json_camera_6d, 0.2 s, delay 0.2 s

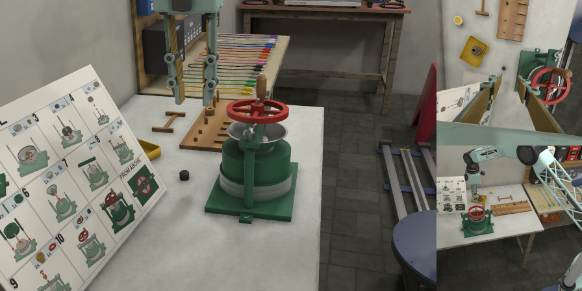R -51 -109 958, 2 90 43, 98 7 -20, 45. Camera 517, -1 -90 -43
{"arm": {"position": [-0.051, -0.109, 0.958], "rotation": [0.211, -0.422, 0.882, 0.977, 0.074, -0.198], "gripper": 0.045}}

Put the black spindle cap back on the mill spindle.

{"arm": {"position": [-0.070, -0.028, 1.003], "rotation": [0.213, -0.418, 0.883, 0.977, 0.085, -0.196], "gripper": 0.044}}
